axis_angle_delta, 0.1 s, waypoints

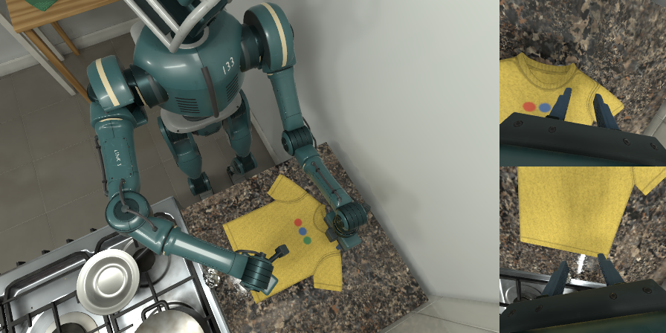R 583 -83 263, 0 0 -100, 91 42 0, 55. L 606 195 202, 19 0 -98, 98 -2 19, 42. Base. Camera 568 -106 1124, -31 16 -94, 43 90 2

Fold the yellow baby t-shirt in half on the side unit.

right position: 1.7 -0.2 -2.5; rotation: 0.00 -0.02 -1.00 7.9; gripper: 5.2
left position: 0.5 -0.1 -0.8; rotation: 0.05 1.00 -0.02 3.0
base: 0.1 0.0 0.0
